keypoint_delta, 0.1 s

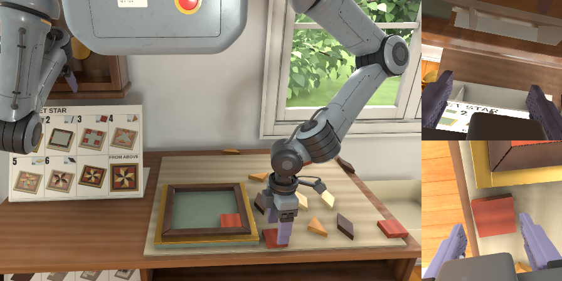R 172 544 629, 0 100 0, -14 0 99, 69. L -496 272 990, -2 83 56, 100 0 5, 94. Base. Camera 595, 0 42 91, 100 0 0

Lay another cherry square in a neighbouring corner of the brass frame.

R498504502499499500500499500 L500500500 B500500500
